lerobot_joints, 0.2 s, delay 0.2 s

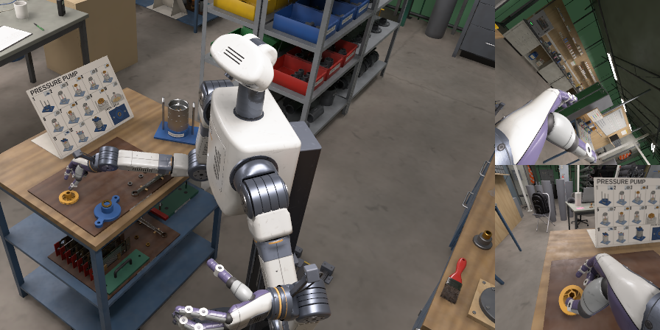R joints 0 12 11 96 -15 -56 86, 547 -432 85, 56 13 -82, 23 -97 0, 29, tips 15 17 124, 15 77 125, 6 43 75, -10 40 66, -21 39 60. L joints -9 29 88 133 98 -75 77, 291 477 592, 74 -65 16, -66 -75 3, 96, tips 15 12 123, 21 -106 124, 4 -106 125, -13 -107 122, -28 -104 102. Torso joints 903. Base. Camera 437 986 1324, -29 -72 -63, -95 29 11
{"right_j1.pos": -0.5, "right_j2.pos": 12.4, "right_j3.pos": 11.0, "right_j4.pos": 96.0, "right_j5.pos": -15.0, "right_j6.pos": -55.6, "right_j7.pos": 86.4, "right_grip.pos": 30, "right_thumb_x.pos": 15.3, "right_thumb_y.pos": 16.8, "right_thumb_z.pos": 123.9, "right_index_x.pos": 15.4, "right_index_y.pos": 77.3, "right_index_z.pos": 125.0, "right_middle_x.pos": 6.2, "right_middle_y.pos": 43.4, "right_middle_z.pos": 74.8, "right_ring_x.pos": -9.7, "right_ring_y.pos": 40.1, "right_ring_z.pos": 66.4, "right_little_x.pos": -21.3, "right_little_y.pos": 38.7, "right_little_z.pos": 60.0, "left_j1.pos": -9.2, "left_j2.pos": 28.6, "left_j3.pos": 88.3, "left_j4.pos": 133.3, "left_j5.pos": 97.7, "left_j6.pos": -75.5, "left_j7.pos": 77.1, "left_grip.pos": 100, "left_thumb_x.pos": 15.0, "left_thumb_y.pos": 12.0, "left_thumb_z.pos": 123.1, "left_index_x.pos": 21.1, "left_index_y.pos": -105.6, "left_index_z.pos": 124.2, "left_middle_x.pos": 4.0, "left_middle_y.pos": -106.2, "left_middle_z.pos": 125.3, "left_ring_x.pos": -12.6, "left_ring_y.pos": -106.9, "left_ring_z.pos": 121.5, "left_little_x.pos": -28.2, "left_little_y.pos": -104.4, "left_little_z.pos": 102.2, "t1.pos": 902.6, "forward.pos": 0.0, "left.pos": 0.0, "turn_left.pos": 0.0}

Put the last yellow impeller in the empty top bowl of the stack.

{"right_j1.pos": 0.2, "right_j2.pos": 11.9, "right_j3.pos": 10.4, "right_j4.pos": 94.1, "right_j5.pos": -15.7, "right_j6.pos": -54.0, "right_j7.pos": 86.6, "right_grip.pos": 30, "right_thumb_x.pos": 15.4, "right_thumb_y.pos": 16.4, "right_thumb_z.pos": 123.8, "right_index_x.pos": 15.4, "right_index_y.pos": 77.4, "right_index_z.pos": 125.0, "right_middle_x.pos": 6.3, "right_middle_y.pos": 43.8, "right_middle_z.pos": 74.6, "right_ring_x.pos": -9.8, "right_ring_y.pos": 40.0, "right_ring_z.pos": 66.2, "right_little_x.pos": -21.0, "right_little_y.pos": 38.8, "right_little_z.pos": 60.2, "left_j1.pos": -9.2, "left_j2.pos": 28.5, "left_j3.pos": 88.3, "left_j4.pos": 133.3, "left_j5.pos": 97.7, "left_j6.pos": -75.5, "left_j7.pos": 77.1, "left_grip.pos": 100, "left_thumb_x.pos": 15.0, "left_thumb_y.pos": 12.0, "left_thumb_z.pos": 123.1, "left_index_x.pos": 21.1, "left_index_y.pos": -105.6, "left_index_z.pos": 124.2, "left_middle_x.pos": 4.0, "left_middle_y.pos": -106.2, "left_middle_z.pos": 125.3, "left_ring_x.pos": -12.6, "left_ring_y.pos": -106.9, "left_ring_z.pos": 121.5, "left_little_x.pos": -28.2, "left_little_y.pos": -104.4, "left_little_z.pos": 102.2, "t1.pos": 902.6, "forward.pos": -0.1, "left.pos": -0.1, "turn_left.pos": 0.0}
